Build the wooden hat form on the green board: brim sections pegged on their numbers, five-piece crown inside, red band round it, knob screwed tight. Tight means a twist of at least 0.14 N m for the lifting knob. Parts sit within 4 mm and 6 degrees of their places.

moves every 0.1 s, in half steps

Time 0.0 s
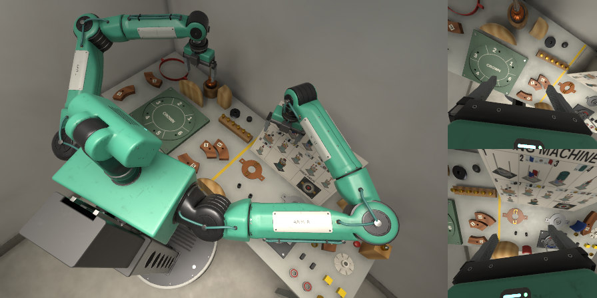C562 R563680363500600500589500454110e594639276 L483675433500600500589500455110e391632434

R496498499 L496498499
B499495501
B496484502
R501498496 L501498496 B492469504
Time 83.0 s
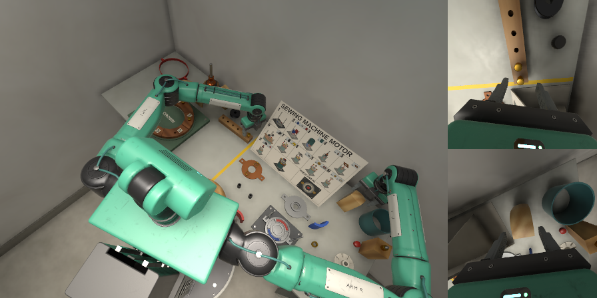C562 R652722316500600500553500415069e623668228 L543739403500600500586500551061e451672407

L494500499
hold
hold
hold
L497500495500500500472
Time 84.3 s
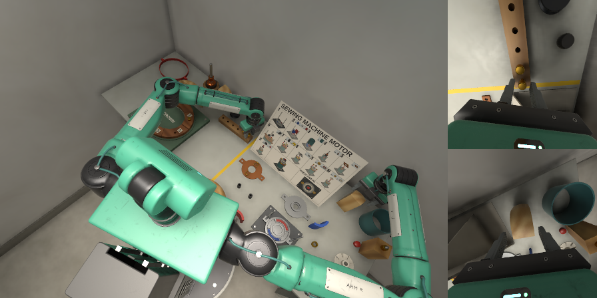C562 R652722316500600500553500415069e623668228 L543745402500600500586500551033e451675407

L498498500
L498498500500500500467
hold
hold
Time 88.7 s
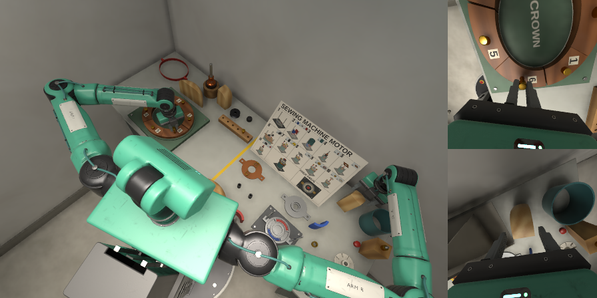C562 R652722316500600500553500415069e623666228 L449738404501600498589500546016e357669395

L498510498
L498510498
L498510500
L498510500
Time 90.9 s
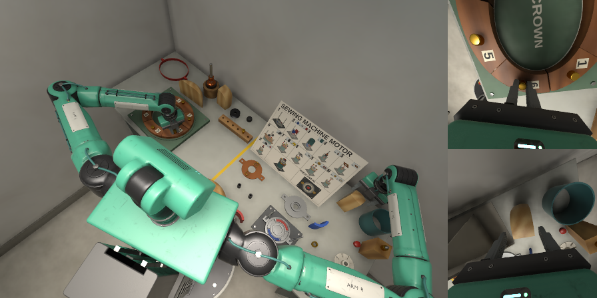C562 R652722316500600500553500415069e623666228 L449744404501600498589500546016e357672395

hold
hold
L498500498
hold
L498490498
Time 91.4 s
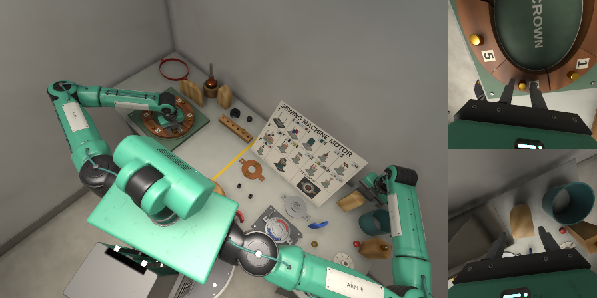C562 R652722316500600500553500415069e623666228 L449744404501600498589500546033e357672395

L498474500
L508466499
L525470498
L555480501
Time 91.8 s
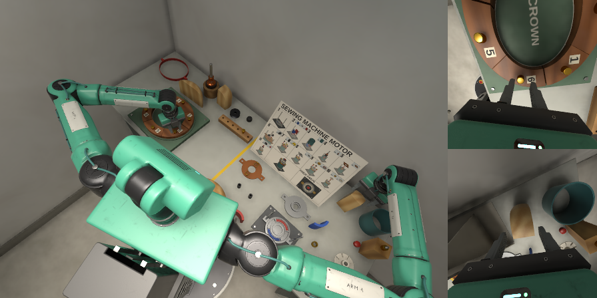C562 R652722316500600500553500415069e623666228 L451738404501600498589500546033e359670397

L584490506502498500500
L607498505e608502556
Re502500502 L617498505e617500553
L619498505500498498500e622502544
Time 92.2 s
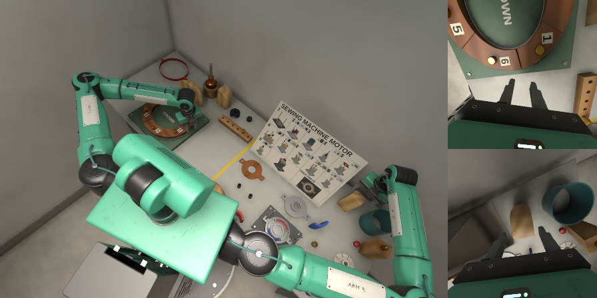C562 R653722316500600500553500415069e623666228 L472737406500600499588500547033e380670407

L617500505e618504535
Re501500504 L617496505502498498500
L617498505502498500500
L617496505502498498500
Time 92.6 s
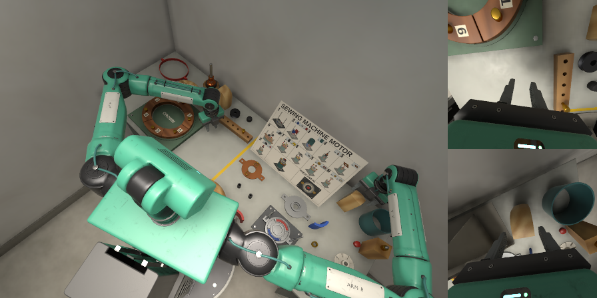C562 R653722316500600500553500415069e623666228 L498737407500600499587500549033e406670413

L615502504502498498500
L614498506502498498500
L612498506
L596502506500498500500
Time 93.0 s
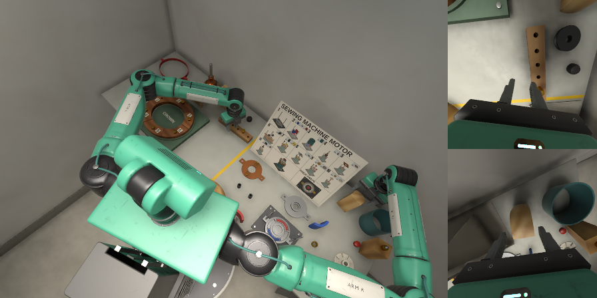C562 R653722316500600500553500415069e623666228 L523737408500600500587500550033e431672412

L574504504
L548506504502498498500
L526508502e534502491
L512506502
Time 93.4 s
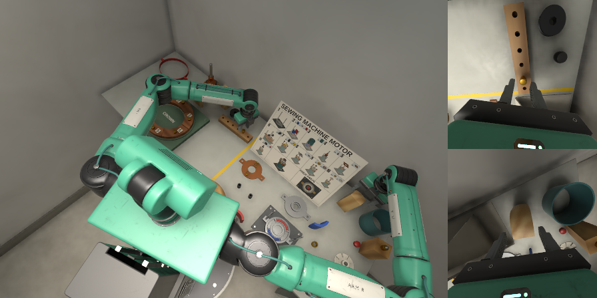C562 R653722316500600500553500415069e623666228 L536739408500600500586500551033e443673409

hold
hold
L496500497
L496510497
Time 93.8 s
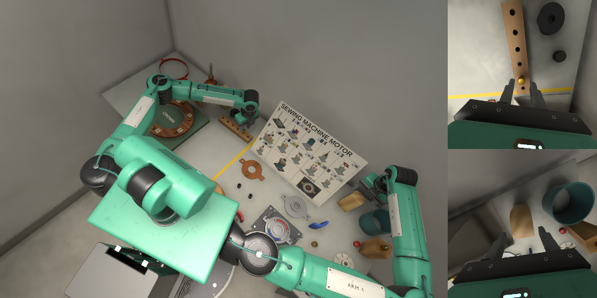C562 R652722316500600500553500415069e623666228 L536740408500600500586500551033e444673409

L495520495
L496524497
L496522497
L498512500
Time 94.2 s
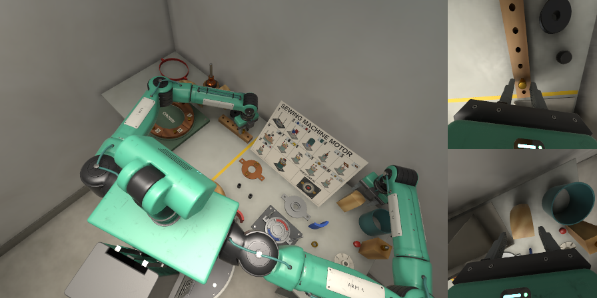C562 R653722316500600500553500415069e623666228 L536745408500600500586500551033e444676409

hold
L498498500
hold
L496498497500500500467
hold
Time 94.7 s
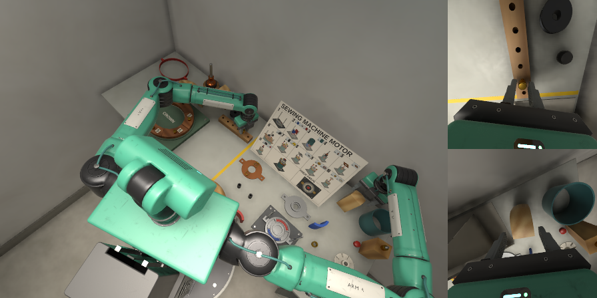C562 R653722316500600500553500415069e623666228 L536745408500600500586500551017e444676409

hold
L498498500
hold
L498490500
L498478500
L498462498
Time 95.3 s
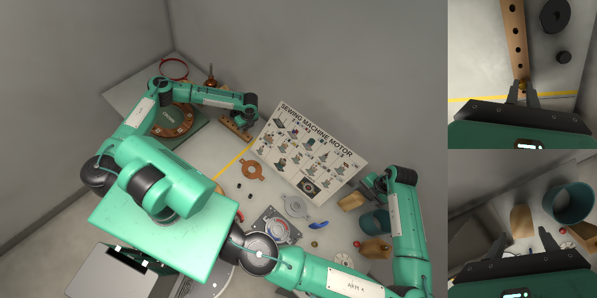C562 R653722316500600500553500415069e623666228 L536743408500600500586500551016e444675409

L494452499
L481446507e485472506
L461446516e464466510
L430452531
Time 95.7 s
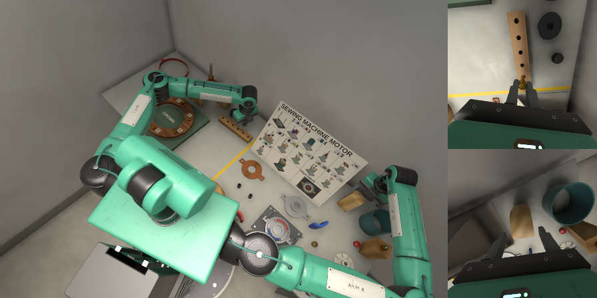C562 R653723316500600500553500415069e623666228 L532733410500600501586500551016e439669411

L402460543500502500500
L384474550
L380488551498502500500e391496509
L380498551e393496499
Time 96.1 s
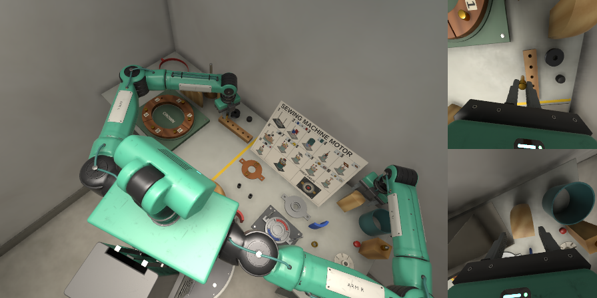C562 R652722316500600500553500415069e623666228 L510727420501600500587499550016e417667414

L380498553500502502500e395498495
L380498553e401500488
L380498553500502500500e401500484
L380500553e403500476
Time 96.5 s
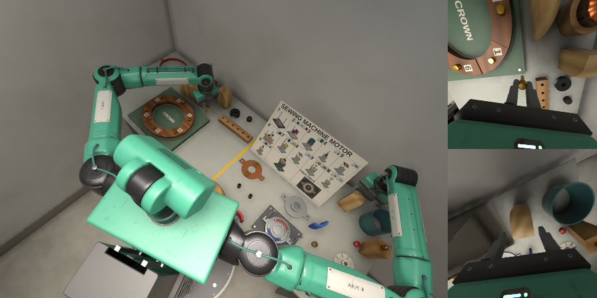C562 R653722316500600500553500415069e623666228 L485727432500600500587500549016e394666411

L380498551e411502475
L380498551e418502470
L380498553500502500500e424500469
L380500553e430502468
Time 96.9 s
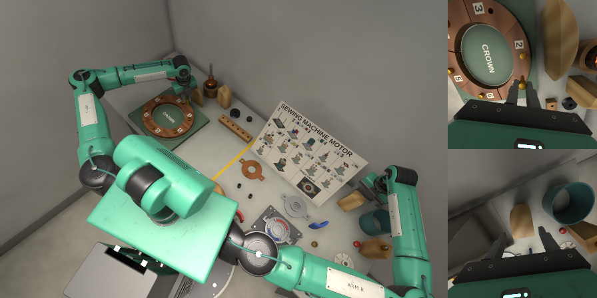C562 R652723316500600500553500415069e623666228 L459727443501600500588500548016e374666405

L380500553502502500500e436500467
L382506552e442504468
L389514547500502502500e454506472
L408522540e467508478
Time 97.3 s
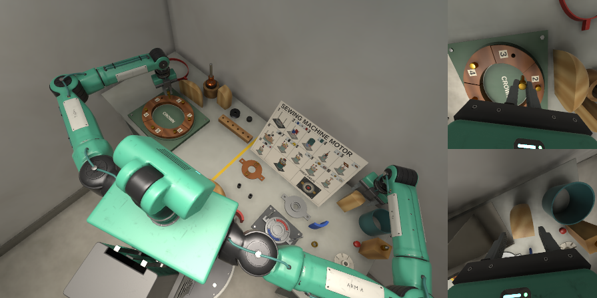C562 R652722316500600500553500415069e623666228 L435729455500600500588500547016e361667398

L432526530e478508484
L457518517
L476508510
L489502504
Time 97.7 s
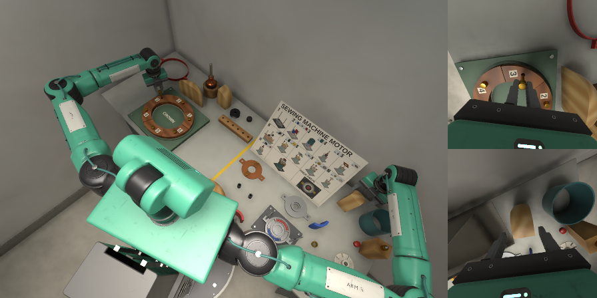C562 R652722316500600500553500415069e623666228 L424733460500600500589500546016e357668395

hold
hold
hold
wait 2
L501498496
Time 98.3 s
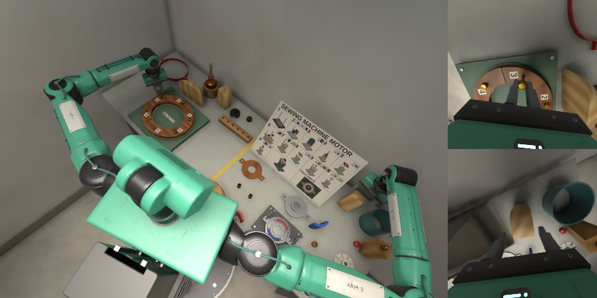C562 R652722316500600500553500415069e623666228 L424733460500600500589500546016e357668395

hold
L500498498
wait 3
L498500500500500498500
L498502502
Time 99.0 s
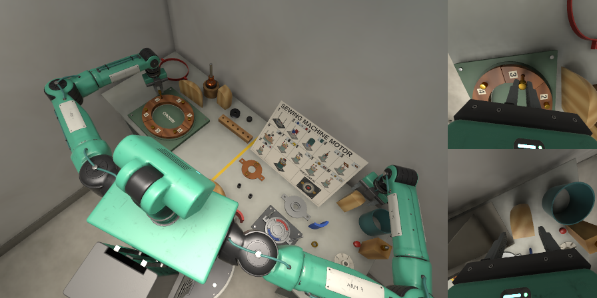C562 R652722316500600500553500415069e623666228 L424734460500600500589500546016e357669395

L498506500
L500508498
L500510498
L498510500
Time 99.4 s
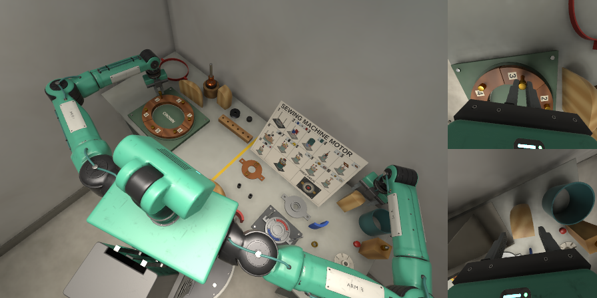C562 R652722316500600500553500415069e623666228 L424736460500600500589500546016e358669396

L498510500
L498508498
L500508498
L498510498
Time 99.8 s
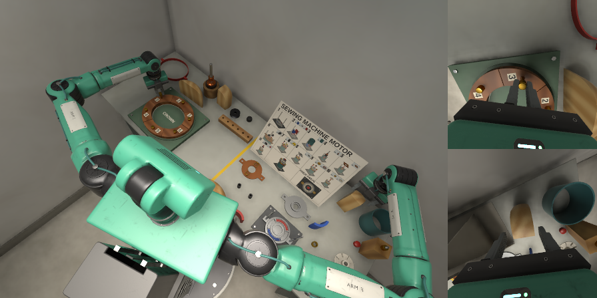C562 R652722316500600500553500415069e623666228 L424738460500600500589500546016e358670396

L498510500
L498510500
L500510498
L498510498
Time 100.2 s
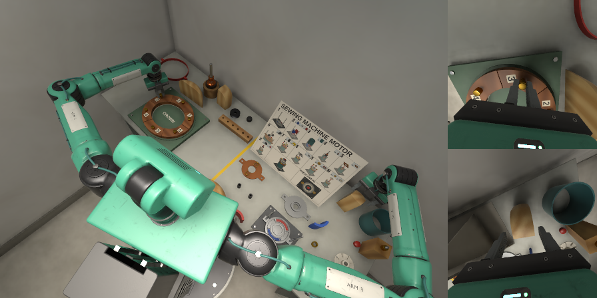C562 R652722316500600500553500415069e623666228 L424741460500600500589500546016e358671396

L498508498
L498508500
L500510500
L500510500
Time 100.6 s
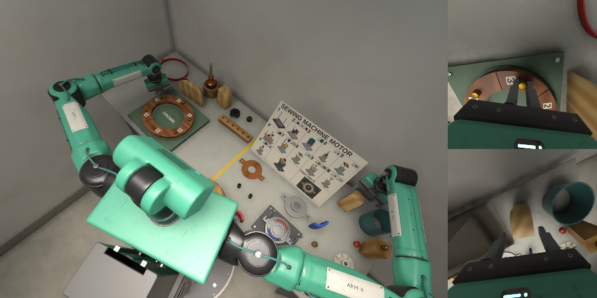C562 R652722316500600500553500415069e623666228 L424743460500600500589500546016e358672396

L500510500
L498510500
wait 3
L498498500
hold
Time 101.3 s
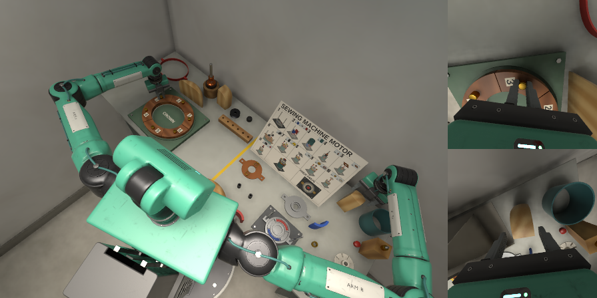C562 R652722316500600500553500415069e623666228 L424744460500600500589500546016e358673396

hold
hold
L498500500500500500540
L498500500500500500540
L500498498500500500540
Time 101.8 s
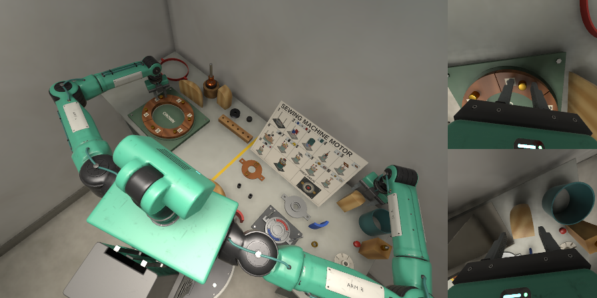C562 R652722316500600500553500415069e623666228 L424745460500600499589500546048e359673396

L500498498500500500521
hold
hold
L498498498
L502484498
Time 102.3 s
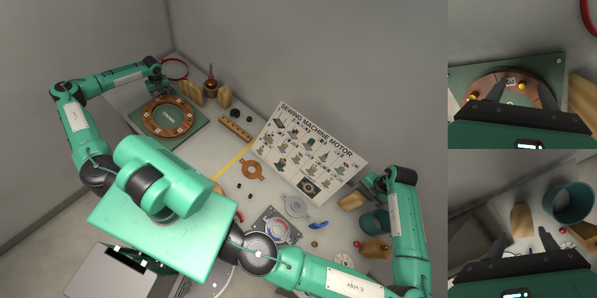C562 R652722316500600500553500415069e623666228 L424744460500600499589500546069e359673396

L508466499502500498500
L535436500502498498500
L565410500500494500500
L597406502500492500500e564470541
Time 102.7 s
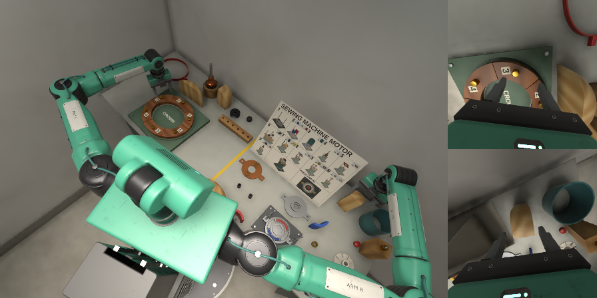C562 R652722316500600500553500415069e623666228 L432732460501600500588499548069e362669399

L617424503500490500500e584472546
L625454502500488500500e599478549
L625482502500488500500
L625494502500488500500
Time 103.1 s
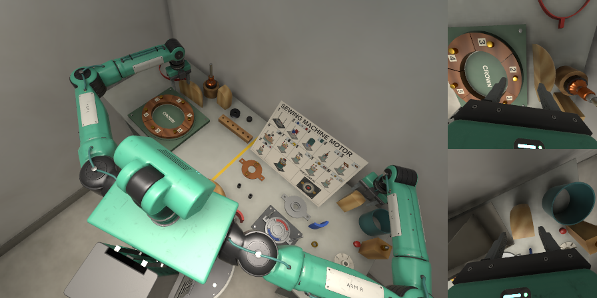C562 R652723316500600500553500415069e623667228 L458722461500600500583500555069e381665408

L625496502500488500500
L625498502500488500500
L625500502502490500500e624500520
L623500502502490498500e624494512
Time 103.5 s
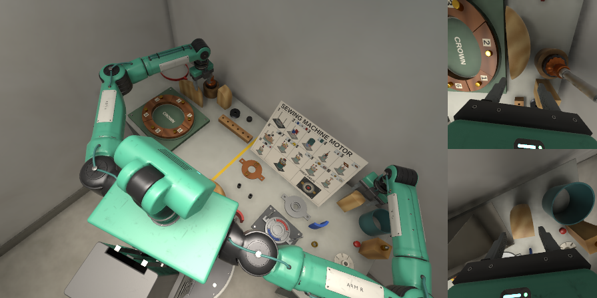C562 R653722316500600500553500415069e623667228 L485721462500600500578501562069e406665413

L619498503502490498500
L597502504500490498500
L575508502500492498500
L546510501
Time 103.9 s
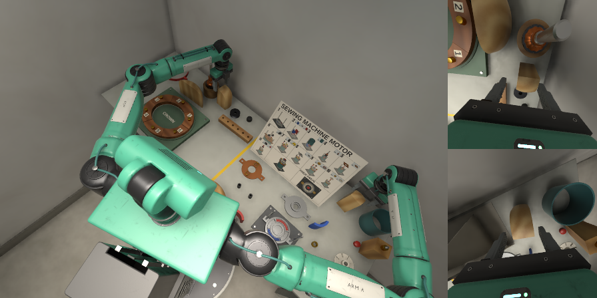C562 R653723316500600500553500415069e623667227 L507722462500600500574500568069e428666413

L526508500502498500500
L508504499
L500500498
hold
hold
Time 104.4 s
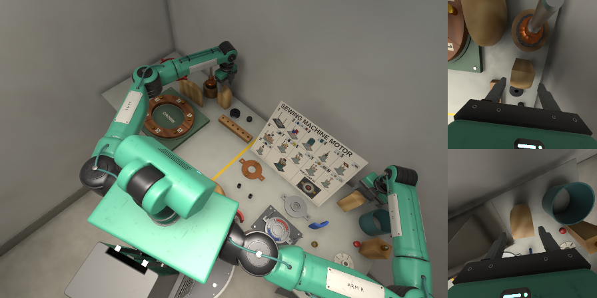C562 R652722316500600500553500415069e623667227 L511724462500600500573500568069e432666412

hold
hold
L496498499
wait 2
L496498499
hold
L496500497
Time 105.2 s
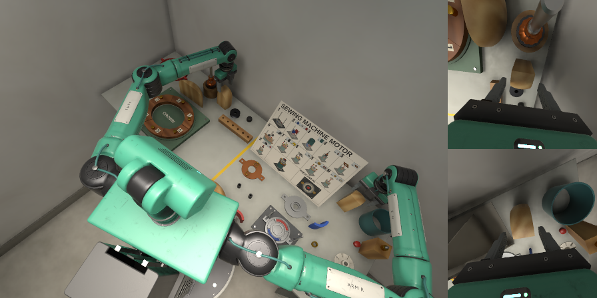C562 R653722316500600500553500415069e623667227 L511724463500600500573500568069e432666412

L497508495
L497520495
L498540498
L498558498
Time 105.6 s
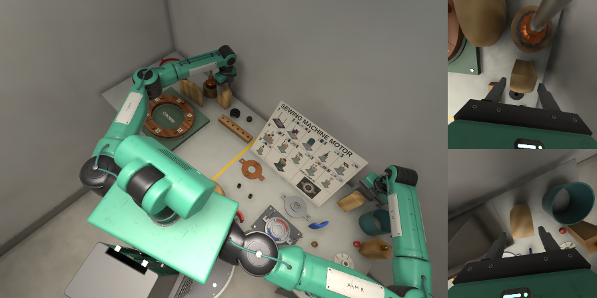C562 R652722316500600500553500415069e623667227 L511730462500600500573500568069e432669412

L498556498e511524498
L498538500
L498516500
L496506497
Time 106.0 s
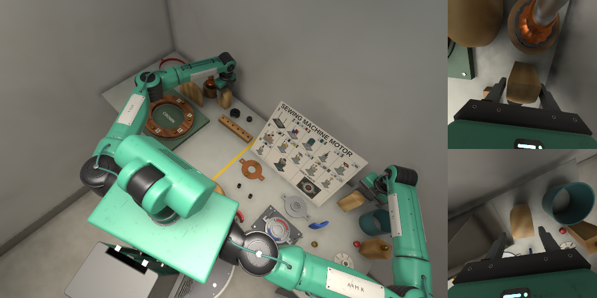C562 R653722316500600500553500415069e623666227 L511737462500600500573500568069e432673412

hold
hold
L498498498500498500460
L498498498500498500460
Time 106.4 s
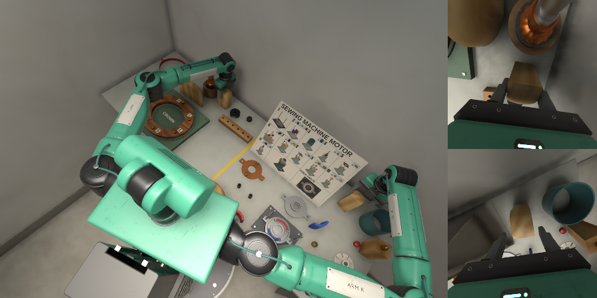C562 R652722316500600500553500415069e623666227 L511738462500600500572500569053e432673412

L498498500500500500460
L498498500500502498490
L496496499500500498490
L496482499500500500490
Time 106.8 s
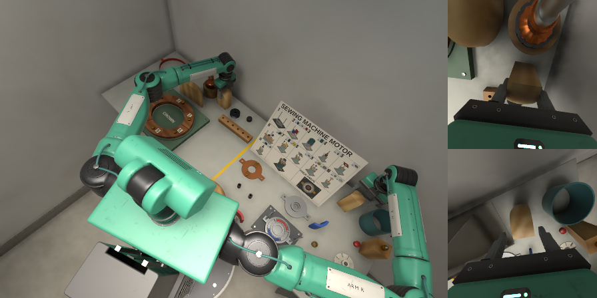C562 R653722316500600500553500415069e623666227 L511737462500600500573500569053e432673412

L496462497
L489430494500510500500
L475402492500524500500
L452386486500548498500e448444506
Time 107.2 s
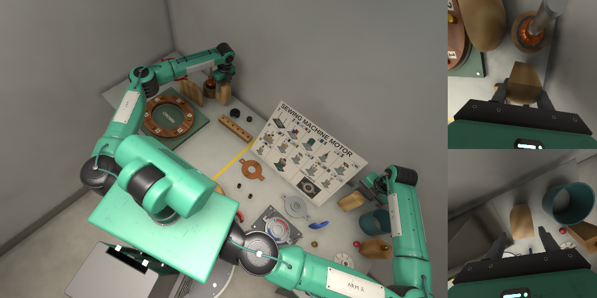C562 R653723316500600500553500415069e623666227 L508722461500600500581500559053e429667413

L430386481500572500500
L414402478500588500500
L409426475498594500500
L407458477500594502500e416484494
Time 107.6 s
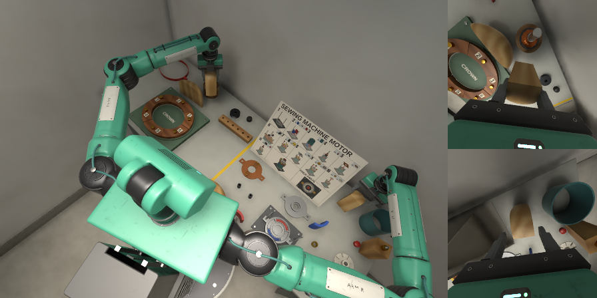C562 R652722316500600500553500415069e623666227 L490703456501600500600499499053e410658413

L408482477500596502500e416496490
L409496475500596502500e413506486
L409500475500596500500e414506482
L409504475500594500500
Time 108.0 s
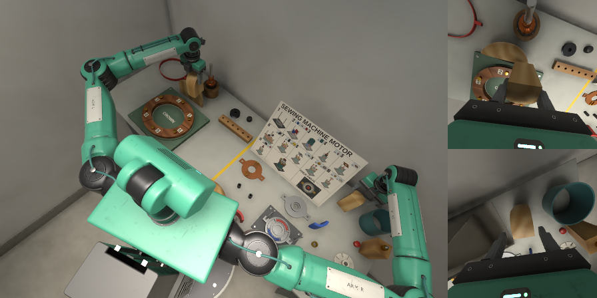C562 R652723316500600500553500415069e623666228 L471703452501600501575500434053e391658410

L409508475500594502500
L409522475500596502500
L409538475500596500500e418522466
L409548475500594500500e421520463
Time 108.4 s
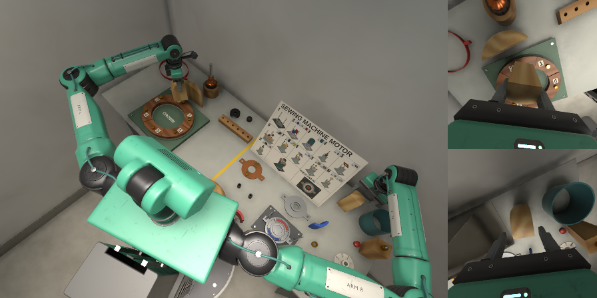C562 R652722316500600500553500415069e623667228 L452709447501600501515500401053e372662404

L410552477500594502500e424522459
L413552476500594502500e430522458
L417552476500590500500e436520457
L428542480500576500500
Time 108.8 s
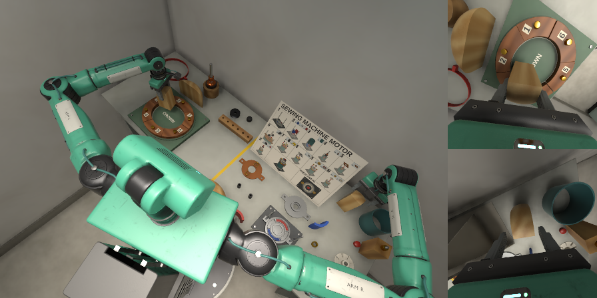C562 R652722316500600500553500415069e623666228 L434721442501600500451500413053e356666395

L444532485500560500500
L465520490500540500500
L481510493500522500500
L490502496500510502500
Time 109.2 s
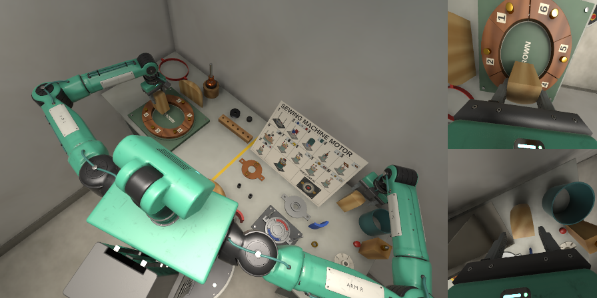C562 R652722316500600500553500415069e623666228 L428725440501600500430500429053e350668389

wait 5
L500498498
hold
hold
L498496498
hold
R500500500
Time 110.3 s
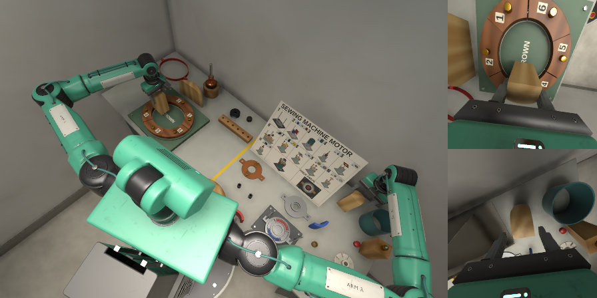C562 R652722316500600500553500415069e623666228 L428725440500600500430500429053e350668390

R504502501
R506508501
R502516498
R500530498
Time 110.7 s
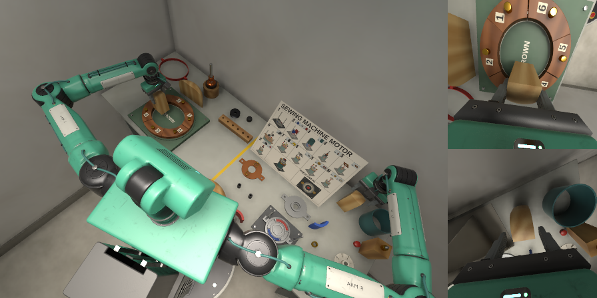C562 R653725317500600500553500415069e623667228 L428725440500600500430500429053e350668390

R498548498
R498556500
R498546498
R498528498
